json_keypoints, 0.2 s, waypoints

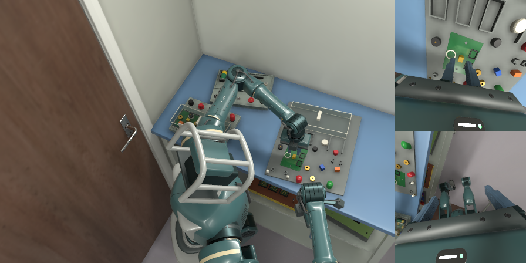R 334 -113 1102, 0 0 -100, 0 -100 0, 110. L 399 246 912, 0 1 -100, 87 -50 0, 25. Base. Camera 93 -585 2477, -4 55 -84, 98 -15 -15
{"right": {"points": [333.9, -113.7, 1222.1, 334.0, -48.5, 1102.2, 333.7, -178.5, 1102.0]}, "left": {"points": [399.4, 245.2, 1032.0, 418.9, 234.6, 911.9, 379.9, 257.1, 912.0]}, "base": [0.0, 0.0, 0.000]}

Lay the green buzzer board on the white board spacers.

{"right": {"points": [334.0, -113.4, 1223.1, 334.1, -48.1, 1103.2, 333.8, -178.1, 1102.9]}, "left": {"points": [400.2, 243.3, 1026.0, 418.4, 229.8, 906.0, 381.8, 256.0, 906.0]}, "base": [0.2, 0.1, 0.000]}
